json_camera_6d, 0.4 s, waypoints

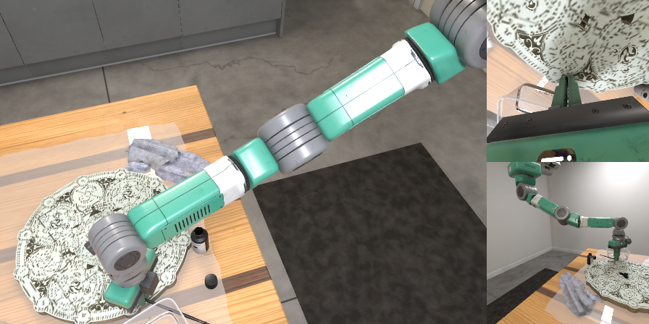R -204 271 874, -1 63 78, 32 -74 60, 4. Base. Camera 884, 1 -63 -78
{"arm": {"position": [-0.204, 0.271, 0.874], "rotation": [-0.948, -0.253, 0.191, 0.317, -0.737, 0.597], "gripper": 0.004}, "base": [0.000, 0.000, 0.000]}

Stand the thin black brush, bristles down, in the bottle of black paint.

{"arm": {"position": [-0.202, 0.255, 0.868], "rotation": [-0.951, -0.259, 0.170, 0.308, -0.740, 0.597], "gripper": 0.000}, "base": [0.000, 0.000, 0.000]}
